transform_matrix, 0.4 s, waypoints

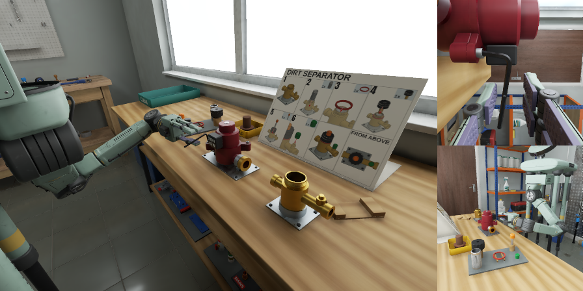R 590 -13 111, -8 -100 0, 0 0 100, 30. Base. Camera 178 -501 390, 65 61 -45, 65 -75 -7
matrix: 0.996 -0.002 -0.084 0.590 -0.084 0.000 -0.996 -0.013 0.002 1.000 0.000 0.111; gripper: 0.030
base: 0.000 0.000 0.000

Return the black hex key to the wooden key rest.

matrix: 0.996 0.001 -0.084 0.589 -0.084 -0.003 -0.996 -0.021 -0.002 1.000 -0.003 0.111
